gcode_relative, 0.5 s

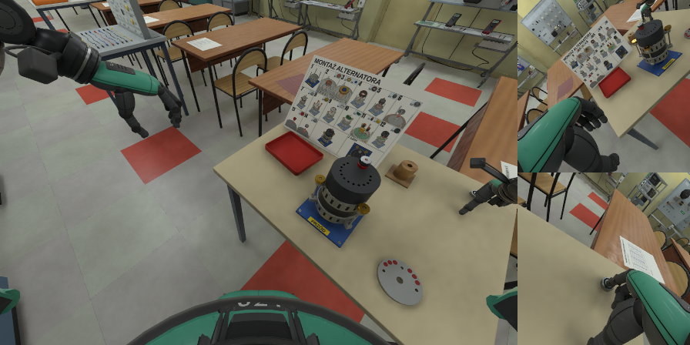R 405 -689 837, 1 -1 -100, 57 -82 2, 72, tips 15 -12 123, 15 106 124, 6 43 75, -10 40 66, -21 39 60. L 437 217 1111, -1 0 -100, -56 83 0, 52, tips 15 -14 124, 21 -80 125, 4 -80 125, -12 -81 122, -27 -82 109. Base. Head 0 48. Camera 103 0 1366, 63 0 -78, 0 -100 0

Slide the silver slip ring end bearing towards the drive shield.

T1 G91 G1 X-36.0 Y52.8 Z0.3 A0.0 B0.0 C0.0 S70.9
